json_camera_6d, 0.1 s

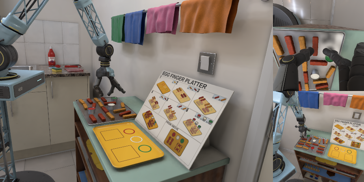R -205 13 1253, -3 96 27, 90 -9 42, 26, tips 0 -26 176, 30 116 164, 0 23 178, -30 118 163. Camera 1277, 5 -96 -27
{"arm": {"position": [-0.205, 0.013, 1.253], "rotation": [-0.431, -0.261, 0.864, 0.902, -0.089, 0.423], "gripper": 0.026, "thumb": [0.000, -0.026, 0.176], "index": [0.030, 0.116, 0.164], "middle": [0.000, 0.023, 0.178], "ring": [-0.030, 0.118, 0.163]}}

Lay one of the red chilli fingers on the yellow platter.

{"arm": {"position": [-0.207, 0.017, 1.253], "rotation": [-0.432, -0.262, 0.863, 0.901, -0.090, 0.424], "gripper": 0.026, "thumb": [0.000, -0.025, 0.175], "index": [0.030, 0.121, 0.160], "middle": [0.000, 0.024, 0.178], "ring": [-0.030, 0.123, 0.158]}}
